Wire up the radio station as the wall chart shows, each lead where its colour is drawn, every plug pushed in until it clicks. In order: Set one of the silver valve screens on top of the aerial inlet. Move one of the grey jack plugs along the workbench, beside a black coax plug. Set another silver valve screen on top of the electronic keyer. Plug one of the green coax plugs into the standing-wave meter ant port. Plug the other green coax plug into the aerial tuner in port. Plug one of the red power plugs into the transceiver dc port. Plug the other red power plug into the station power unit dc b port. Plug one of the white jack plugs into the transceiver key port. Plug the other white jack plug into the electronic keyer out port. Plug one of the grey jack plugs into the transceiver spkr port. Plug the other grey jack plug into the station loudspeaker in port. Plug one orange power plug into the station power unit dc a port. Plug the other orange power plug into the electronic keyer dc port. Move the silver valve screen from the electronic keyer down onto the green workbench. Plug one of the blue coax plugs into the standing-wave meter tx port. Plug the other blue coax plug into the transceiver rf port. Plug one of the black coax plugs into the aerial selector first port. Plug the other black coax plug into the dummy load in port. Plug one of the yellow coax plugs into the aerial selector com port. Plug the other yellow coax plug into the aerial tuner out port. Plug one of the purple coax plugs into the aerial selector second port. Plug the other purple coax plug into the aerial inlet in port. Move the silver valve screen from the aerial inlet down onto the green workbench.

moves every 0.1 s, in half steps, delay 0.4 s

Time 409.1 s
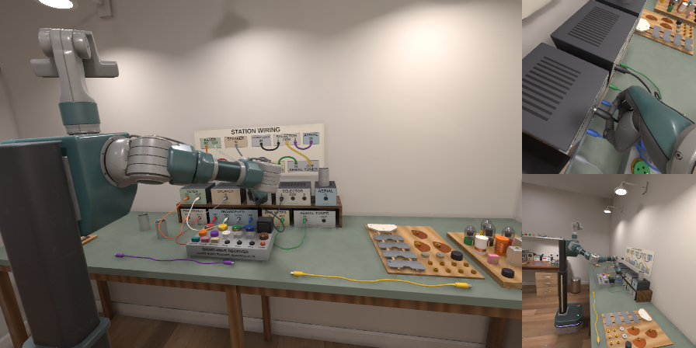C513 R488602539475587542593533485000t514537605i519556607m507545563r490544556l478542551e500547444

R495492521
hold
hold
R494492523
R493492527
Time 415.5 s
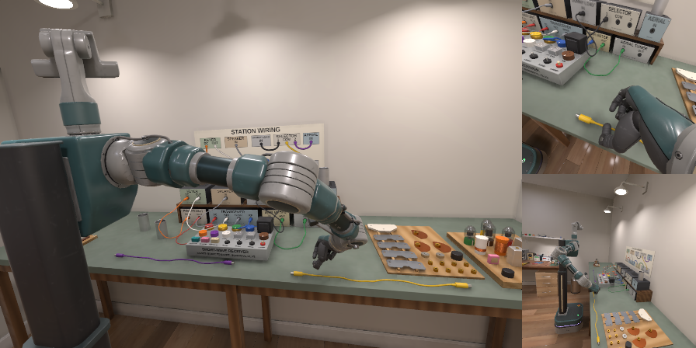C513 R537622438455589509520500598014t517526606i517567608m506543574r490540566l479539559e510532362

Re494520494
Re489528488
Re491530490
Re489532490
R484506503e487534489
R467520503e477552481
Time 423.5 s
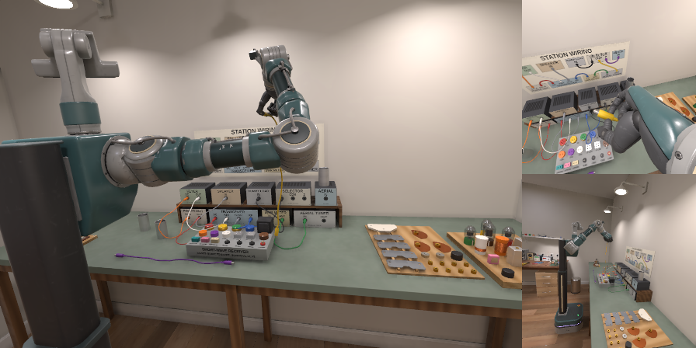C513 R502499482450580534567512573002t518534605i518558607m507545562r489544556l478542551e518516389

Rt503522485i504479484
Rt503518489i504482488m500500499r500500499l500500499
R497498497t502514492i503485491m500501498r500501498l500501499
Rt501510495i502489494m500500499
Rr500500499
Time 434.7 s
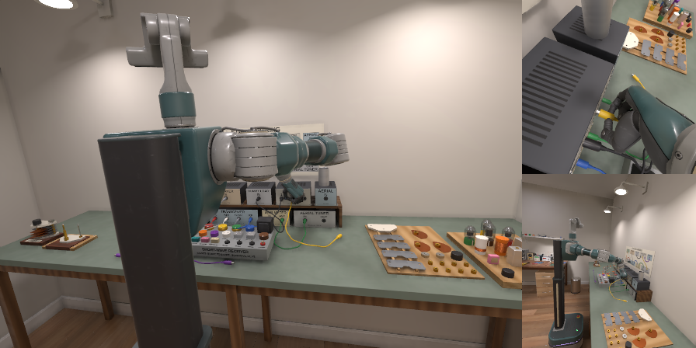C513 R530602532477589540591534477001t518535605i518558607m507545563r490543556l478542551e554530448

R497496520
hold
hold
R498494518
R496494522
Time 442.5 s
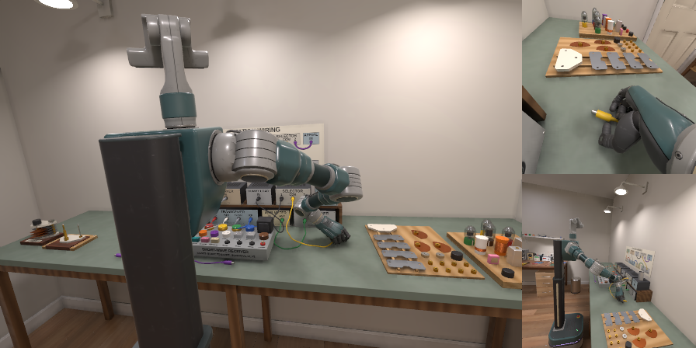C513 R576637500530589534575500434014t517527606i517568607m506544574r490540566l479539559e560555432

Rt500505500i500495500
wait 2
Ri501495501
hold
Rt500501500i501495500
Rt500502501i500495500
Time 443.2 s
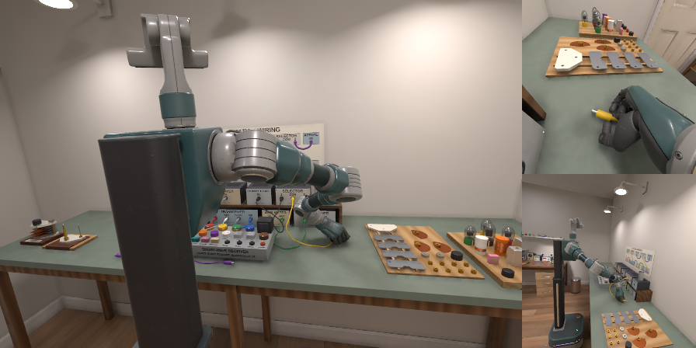C513 R576638501530589534575500434009t518530606i518565607m506544574r490540566l479539559e560555432

Rt500500501i500499500
Rt500508496i501491495m500500499r500501499l500500499
Rt502518490i504483488m500500497r500500497l501500497
R496500499t503524484i505477482
Rt503525485i505477484m500500497r500500497l501501497
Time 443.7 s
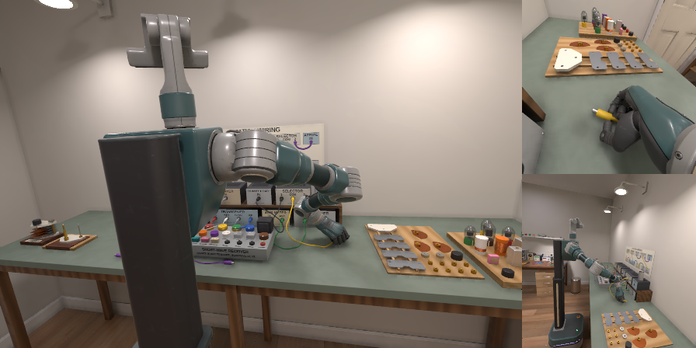C513 R576638500530589534575500433004t518532606i519559608m506544574r490540566l479539559e560555432

Rt503522487i505478486m500500497r500500497l501501498
R498500499t502518490i504481489m500500497l500500498
R498500499t502514492i503485491m500500497r500500497l500500498
Rm500500497l500500498
Rt502517491i504482489m500500497r500500497l500501498
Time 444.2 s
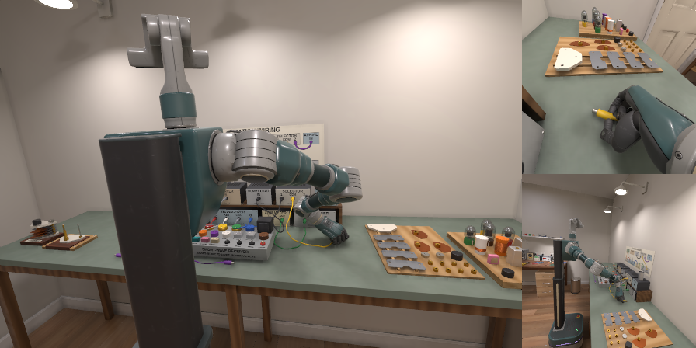C513 R576638500530589534575500434001t518535605i519558607m506544571r491540563l479539556e560555432

R498488499t503521488i505479486m500500497l500501498
R498472499t503523486i505478484m500500497r499501498
R497452501504492506500m500501498l500501499
R493438502509480516500t502518489i504481487m500501498r500501498l500501499
R480438503511472523500t501514493i503485491m500501498r500501498l500501498
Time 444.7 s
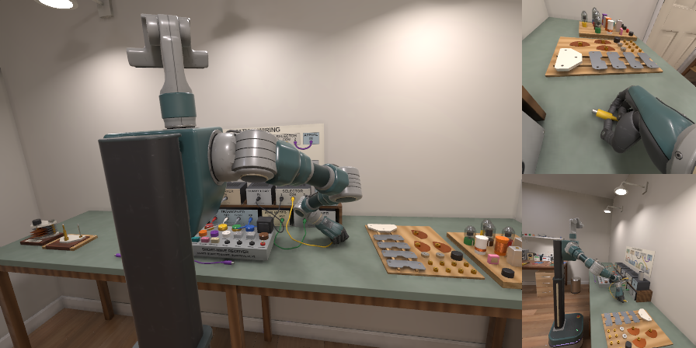C513 R576638500530589534575500433001t518535605i518558607m506544566r491540559l479540553e560555432

R460450505512466526500t501510495i502488493
R446474515512464527500r499502499
R450498529510466527500e512486483
R464516540508468526500
R483524547506470525500t502512494i503486492m500500501l500500501
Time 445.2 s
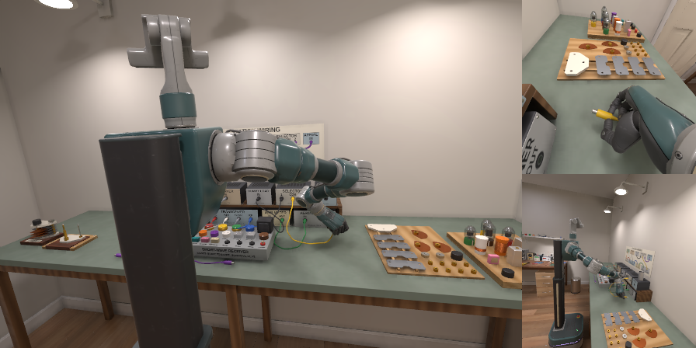C513 R574626502518589541581511443001t518535605i519558608m506545562r490541556l478542551e567548425

R498526542503476520500t502515492i503484490
R503524533504484514500t502517490i504482488
R502520520502492507500t503520488i505480486
R502510507501496503500t503519489
Rt502515492i503484490m500501499r500501499
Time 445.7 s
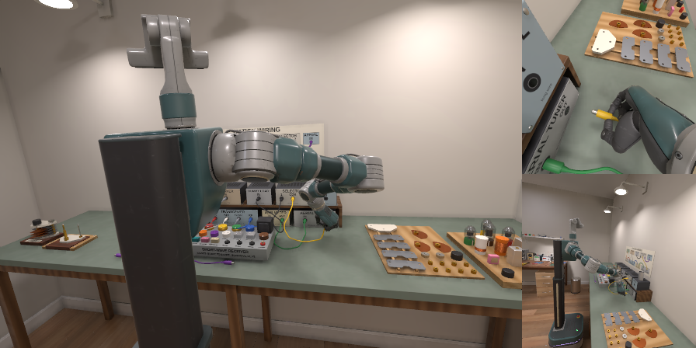C513 R563626510483586549589534470002t517535605i518558608m506545561r490543555l478542550e570545421

Rt501510495i502488493
Rr500501500
R496498499m500499501
hold
R498498506
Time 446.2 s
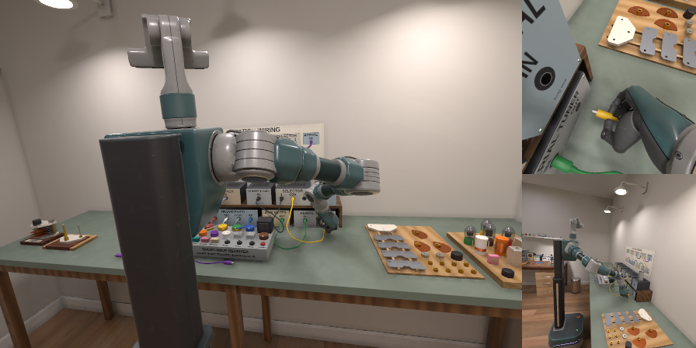C513 R564630515474584548588541477002t517535605i518558608m506545562r489543555l478542550e569547422

R498496516498502499500
R500496525
R501496526
R502498520500502500500
R502498513
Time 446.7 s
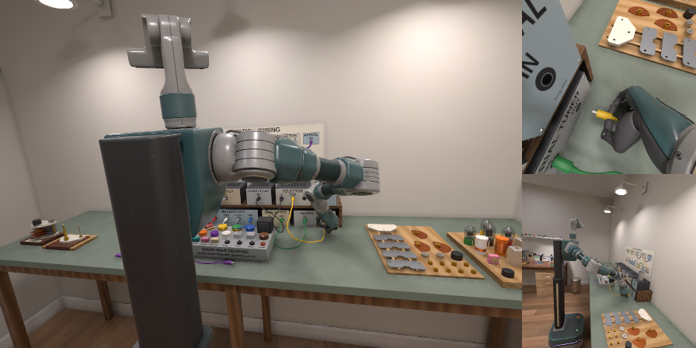C513 R564630516474584548588541477002t517534605i518558608m506545562r490544555l478542551e568548424

R499498510
R499498508
R499496508
R497496508
R497494509t503513494i503485491r500499500
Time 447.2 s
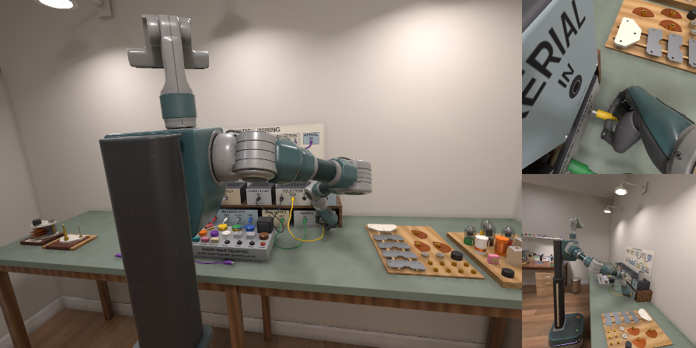C513 R564630522474584548588541475002t517534605i518558608m506545562r490544555l478542551e565549428

Rt504516492i504483489
Rt504518490i504481487
Rt504521488i505479485
Rt505523486i506477483
R496498501t506524485i506476482
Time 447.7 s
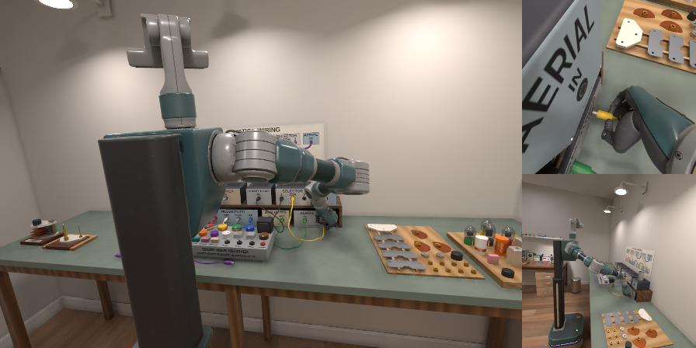C513 R565630523475584548588541475002t516535605i518558608m506545562r490543556l478542551e564549429

R496498492
R497500490
R498500493
R499502496t503521488i505480486r500501500
R499500502t502516491i504483489m500501498r500501499l500501499
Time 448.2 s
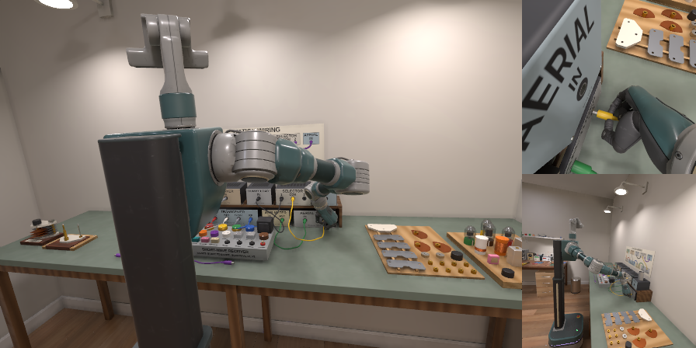C513 R565630522475584548588541475001t517535605i518558607m506545562r490543556l478542551e564549429

R498498506t502512494i503487492r500501498
R497496509t502511495i503488493m500501499r500500499
R497494509t502513493i503486491m500500501l501500500
Rt503516492i504483490r500500501l501499501
Rt503518490i504481487
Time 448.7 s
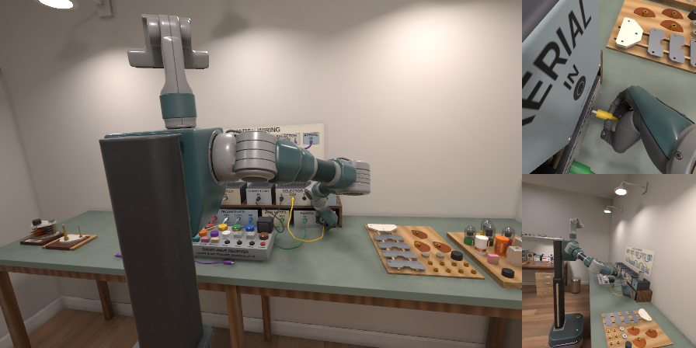C513 R565631522474584548588541475002t518535605i518558607m506545561r490544555l478542550e565549429

Rt504520488i505479485
R495496507t505523486i506477483
R497498503t505524485i506476482e499494504
R496498494
R497496490
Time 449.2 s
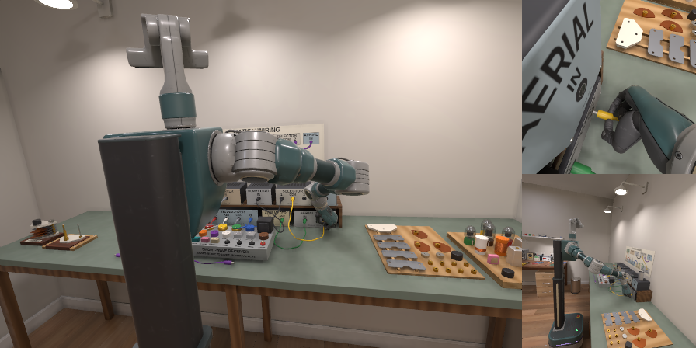C513 R565630523475584548588541475002t517535605i518558607m506546562r490544555l478542550e564549429

R496492492
R499490497t504520488i505480486
R499492502t503516491i504483489m500500499r500501499l500501499
R500496506t503512494i503487492
R497496509t502510495i503488493r500500499
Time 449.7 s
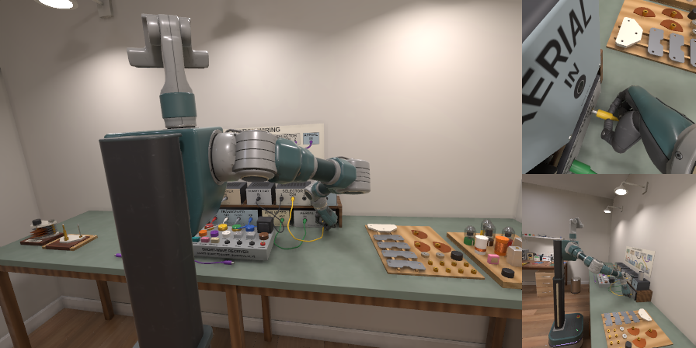C513 R564630522474584548588541476002t517535605i518558607m506546562r490544555l478542550e565548429

R497496509m500500501r500499500
Rt502513493i503486491l501499501
Rt502516492i503483489
Rt503518490i504481487
Rt503520488i504479485r500500501
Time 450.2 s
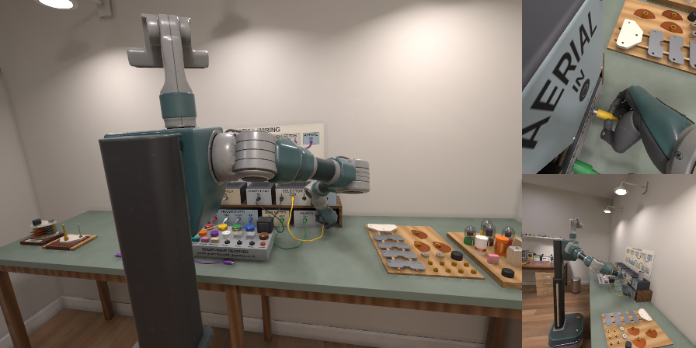C513 R565629523475584548588541475002t518535605i518558608m506546561r490544555l478543550e565548429

R496496505t505525484i506475481
R495496507
R496496511t505526483i506474480
R495496513
R497494516
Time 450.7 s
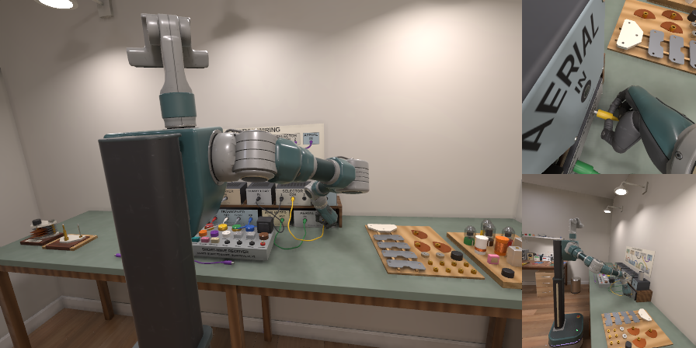C513 R565629523475584548588541475002t517535605i519558607m506546562r490543556l478542550e564548430

R496492518
R495492520
R495492521
R494492523
hold
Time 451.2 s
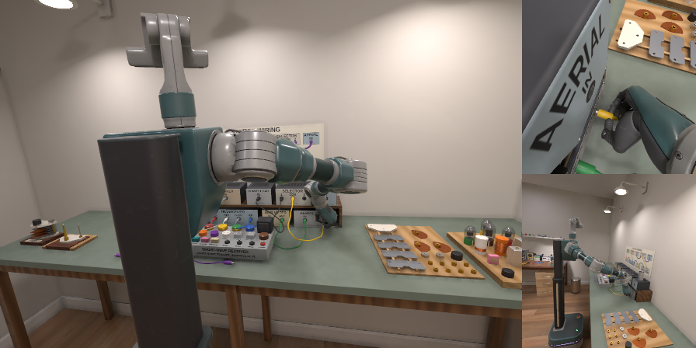C513 R565629524475584548588540475001t517536605i518558607m506546562r490543556l478542551e563549431

hold
hold
hold
R495496507t503513493i503484492
R501500498t500499500i500499500
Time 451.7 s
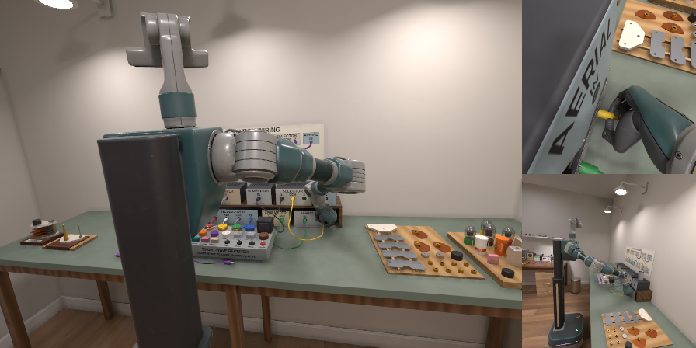C513 R565629525475584548588540474001t516536604i518559607m506546562r490543556l478542551e562549432

R501500498i500501500
Rt500499500
Rt500498500i500501499
Rt500497500i500501499
Rt500492501i499505499m500499504r500498503l500499503
Rt501494501i499506499m500499506r500497504
